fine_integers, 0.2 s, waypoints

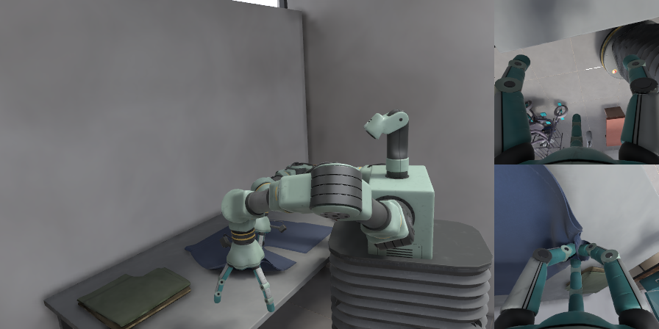R 502 68 870, 16 28 -95, 28 91 32, 2, tips 0 -8 146, 6 6 145, -10 4 145. L 384 402 951, 0 0 -100, 0 -100 0, 142, tips 0 82 147, 71 -41 147, -71 -41 147. Base. Camera 53 1156 1492, 36 -90 -24, -93 -36 -8
50219,6781,87038,4644,29558,4661,182,0,-785,14587,563,640,14543,-964,380,14501,38403,40176,95150,31391,11,-31,14210,0,8201,14657,7110,-4105,14652,-7109,-4105,14653,0,0,0

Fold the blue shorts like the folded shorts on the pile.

50815,4391,88956,4515,28851,6111,4200,0,2352,12180,-2880,-1689,10855,2672,-1495,10947,38411,40200,95140,31392,10,-31,14210,0,8202,14656,7110,-4105,14652,-7110,-4105,14652,-8,-13,0
